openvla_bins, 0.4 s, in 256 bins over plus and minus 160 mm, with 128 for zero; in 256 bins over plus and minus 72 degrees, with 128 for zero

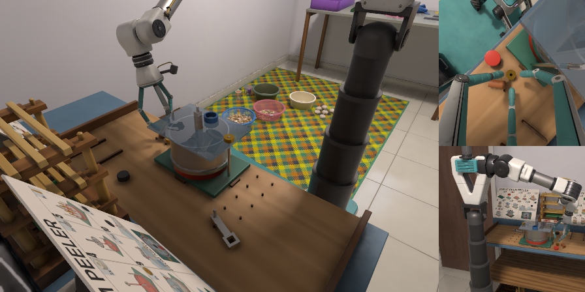R -178 -68 913, 23 87 44, -42 50 -76, 40, tips 0 -26 199, 23 13 199, -23 13 199. Base. Camera 567, -2 -80 -60

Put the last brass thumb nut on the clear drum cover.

129 134 131 128 128 128 58 128 128 128 128 128 128 128 128 128 128 128 128
